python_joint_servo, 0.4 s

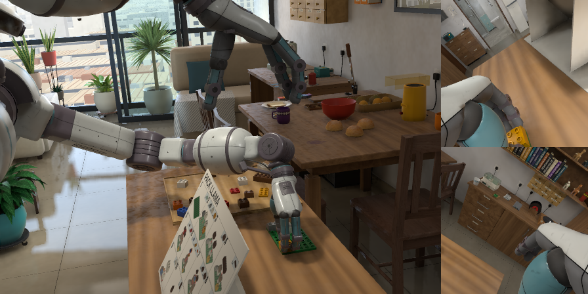R joints 19 123 23 118 103 -59 43, 600 -349 509, 0 0 -100, 100 0 0, 119, tips 21 -14 152, 30 130 154, 6 130 155. L joints 77 25 -57 79 84 -73 -49, 760 -9 32, -1 -1 -100, -2 100 -1, 26, tips 21 -34 153, 34 -80 155, 9 -81 154. Torso joints 485. Base. Camera 391 -1149 684, 17 94 -30, 98 -21 -7
right.servo_j([0.324, 2.151, 0.397, 2.065, 1.802, -1.036, 0.744])
right.gripper.move(0.119)
right.move_thumb(0.021, -0.014, 0.152)
right.move_index(0.030, 0.130, 0.154)
right.move_middle(0.006, 0.130, 0.155)
left.servo_j([1.351, 0.429, -0.994, 1.372, 1.464, -1.267, -0.855])
left.gripper.move(0.026)
left.move_thumb(0.021, -0.034, 0.153)
left.move_index(0.034, -0.080, 0.155)
left.move_middle(0.009, -0.081, 0.154)
torso.move(0.485)
base.move(0.000, 0.000, 0.000)

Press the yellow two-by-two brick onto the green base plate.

left.servo_j([1.351, 0.429, -0.993, 1.370, 1.469, -1.273, -0.854])
left.gripper.move(0.033)
left.move_thumb(0.021, -0.030, 0.153)
left.move_index(0.033, -0.083, 0.155)
left.move_middle(0.009, -0.084, 0.154)
